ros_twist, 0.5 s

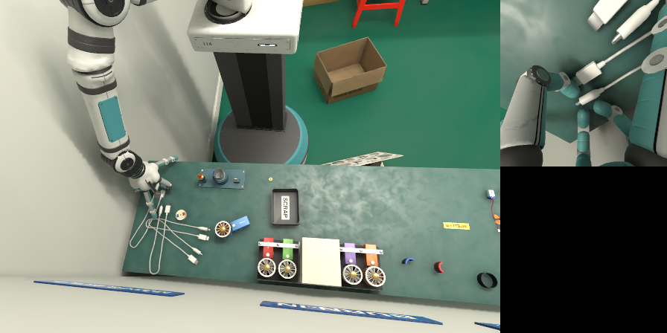R 543 -244 799, 0 0 -100, -7 -100 0, 29, tips 0 -22 132, 113 -37 129, 13 19 132, -13 18 132, -113 -36 129. Base. Camera 775 255 1681, -36 -18 -92, -16 98 -13

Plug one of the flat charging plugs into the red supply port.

twist: {linear: {x: 0.024, y: 0.000, z: 0.000}, angular: {x: 0.00, y: 0.00, z: 0.00}}
gripper: {position: 0.031}
thumb: {thumb_x: 0.000, thumb_y: 0.000, thumb_z: 0.000}
index: {index_x: 0.000, index_y: 0.000, index_z: 0.000}
middle: {middle_x: 0.000, middle_y: 0.000, middle_z: 0.000}
ring: {ring_x: 0.000, ring_y: 0.000, ring_z: 0.000}
little: {little_x: 0.000, little_y: 0.000, little_z: 0.000}
cmd_vel: {linear: {x: 0.000, y: 0.000}, angular: {z: 0.000}}
